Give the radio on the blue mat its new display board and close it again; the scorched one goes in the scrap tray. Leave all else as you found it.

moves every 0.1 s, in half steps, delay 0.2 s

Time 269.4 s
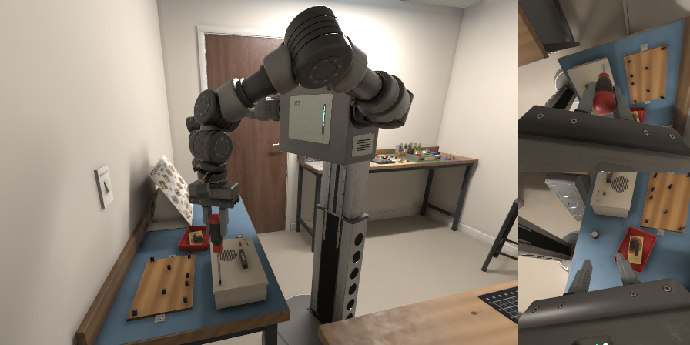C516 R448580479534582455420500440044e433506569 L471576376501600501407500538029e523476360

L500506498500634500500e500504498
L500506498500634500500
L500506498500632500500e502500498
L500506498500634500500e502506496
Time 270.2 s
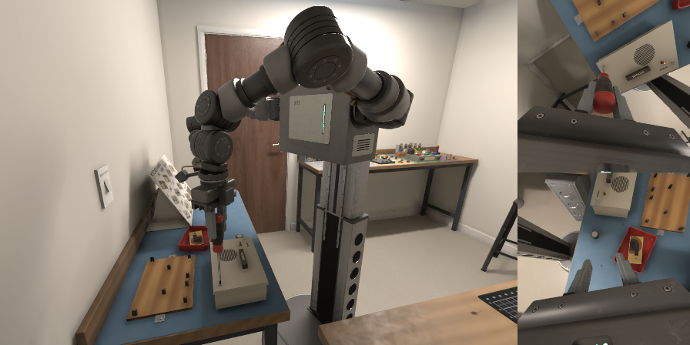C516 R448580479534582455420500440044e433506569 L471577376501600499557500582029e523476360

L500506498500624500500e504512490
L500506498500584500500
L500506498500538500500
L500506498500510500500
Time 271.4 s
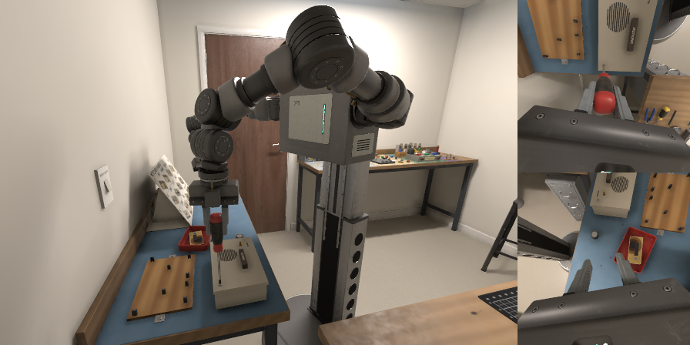C516 R448580479534582455420500440044e433506569 L471575375500600500598500522029e524478359

L500500500500366500500
L500500502500368500500
L500500502500368500500e500506498
L500500502500368500500
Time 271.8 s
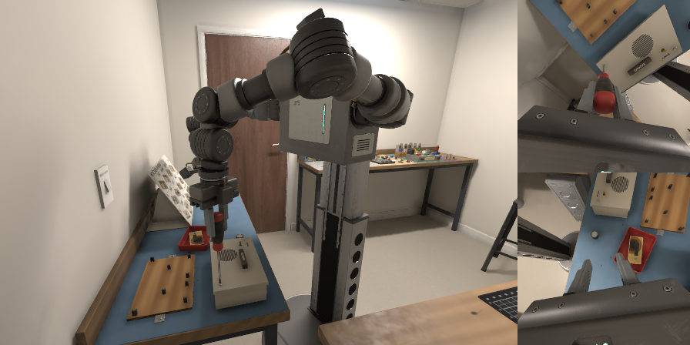C516 R448580479534582455420500440044e433506569 L471575375501600500554500584029e524483357

L500498502500368500500e498494504
L500500500500368500500
L500498500500368500500e498498502
L500500500500368500500e500500500
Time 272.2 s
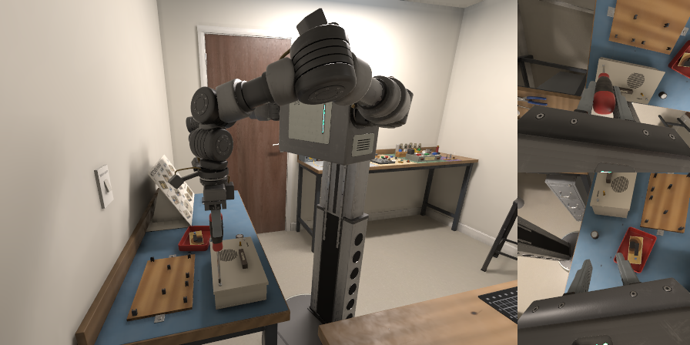C516 R448580479534582455420500440044e433506569 L471575376500600500469500595029e524485356

L498498500500368500500e500492502
L500500500500368500500
L500498500500368500500e500498500
L502500498500368498500e500500500
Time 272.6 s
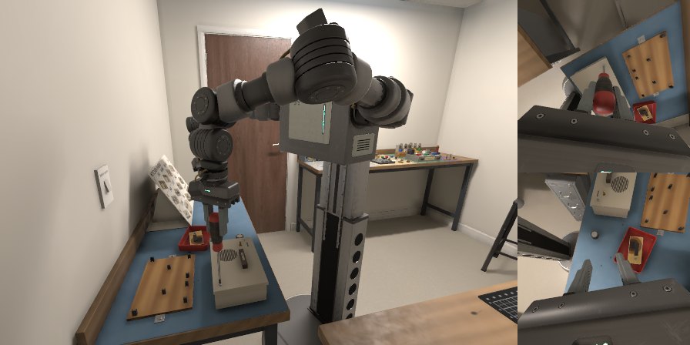C516 R448580479534582455420500440044e433506569 L471575376500600500403500524029e524485356

L500498498500368500500e500494502
L500500498500368500500e502500498
L500500500500368500500e500500500
L500500500502368500500e502500498
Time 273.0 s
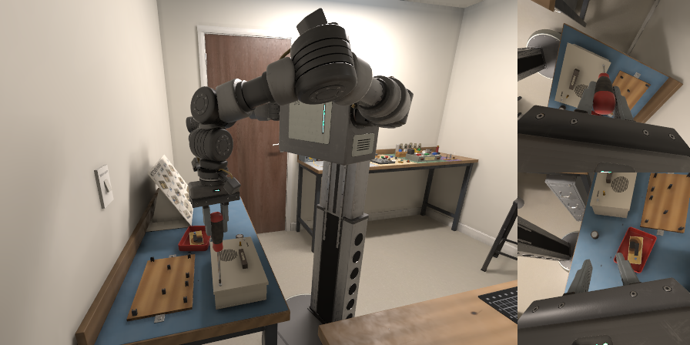C516 R448580479534582455420500440044e433506569 L471575375500600500421500439029e525484356

L500500500500370500500e502500498
L502500498500378500500
L502506500500428500500
L502514500500492500500e498508500
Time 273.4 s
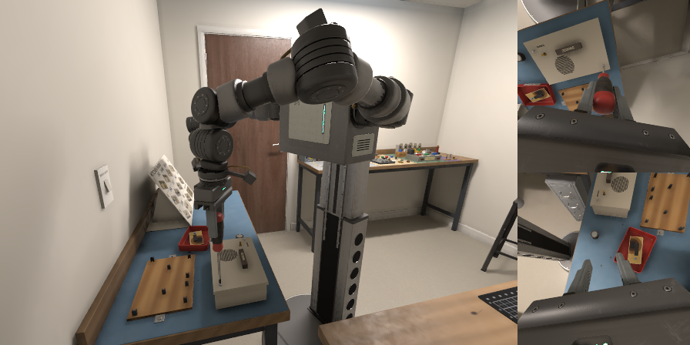C516 R448580479534582455420500440044e433506569 L471575375500600500487500401029e525485356

L500512500500558500500e496492506
L500508500500604500500e496480510
L500508500500626500500e496482510
L500506500500634500500e496482510
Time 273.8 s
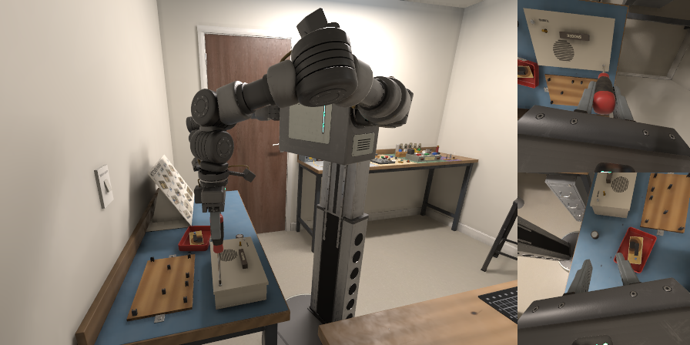C516 R448580479534582455420500440044e433506569 L471577375499600500494500400029e524484356

L500506500500634500500
L500506500500634500500
L500506502500632500500
L500506502498634500500
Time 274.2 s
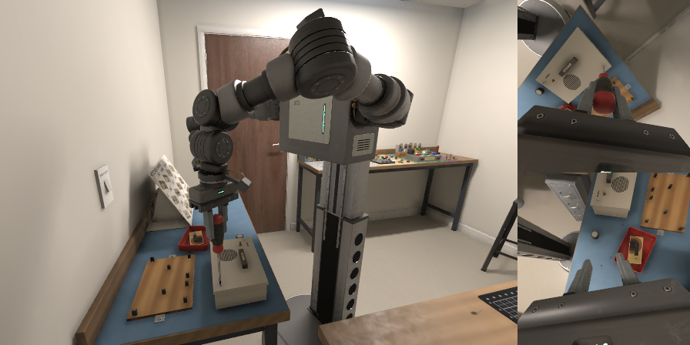C516 R448580479534582455420500440044e433506569 L471577376500600501426500433029e524481357

L502506500500636500500
L502506500500626500500e498492506
L502506498500584500500
L500506498500540500500
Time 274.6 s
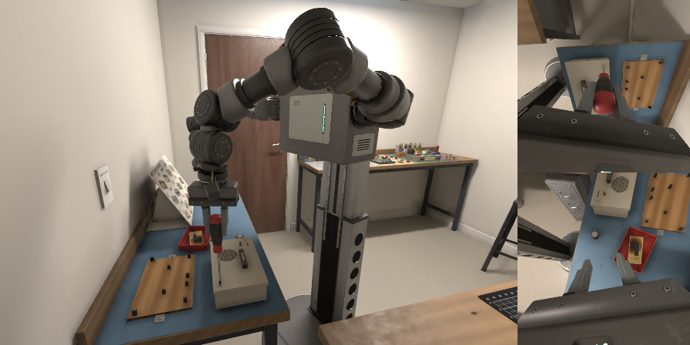C516 R448580479534582455420500440044e433506569 L471577376501600501404500526029e523476360

L500506498
hold
hold
L500506500500552500500e500506498
